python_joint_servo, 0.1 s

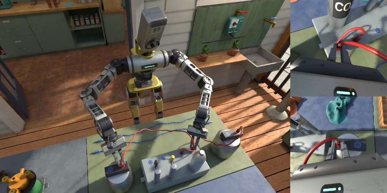R joints 81 47 -67 69 75 -62 6, 661 -317 226, 63 17 -76, 24 -97 -1, 14. L joints 69 29 -70 72 67 -53 5, 644 107 112, 53 -37 -76, -57 -82 1, 14. Torso joints 415. Base. Camera 999 -290 1016, -67 19 -72, 28 96 -1
right.servo_j([1.407, 0.827, -1.174, 1.213, 1.306, -1.083, 0.111])
right.gripper.move(0.014)
left.servo_j([1.212, 0.507, -1.229, 1.250, 1.176, -0.927, 0.092])
left.gripper.move(0.014)
torso.move(0.415)
base.move(0.000, 0.000, 0.000)

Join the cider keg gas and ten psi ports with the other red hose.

right.servo_j([1.390, 0.783, -1.192, 1.128, 1.329, -1.106, 0.059])
right.gripper.move(0.000)
left.servo_j([1.196, 0.461, -1.248, 1.163, 1.188, -0.933, 0.061])
left.gripper.move(0.000)
torso.move(0.413)
